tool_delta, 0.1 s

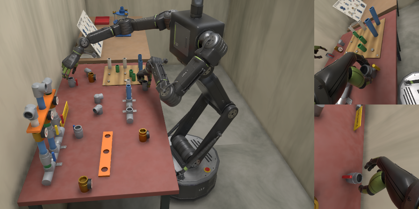R -537 834 1521, -34 93 13, -37 0 -93, 57, tips 15 11 124, 24 82 125, 6 83 126, -10 40 66, -21 39 60. L -55 878 1495, 1 100 1, 68 0 -73, 33, tips 15 -25 124, 24 -73 125, 6 -74 125, -10 -40 60, -21 -40 54. Base. Camera 1702, 1 57 82, 100 -2 0

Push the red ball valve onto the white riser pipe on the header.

R500500500500500500499m500500500r500500500l500500500 L499500483500500501485t503470489i498517496m499516495r500499497l500499498
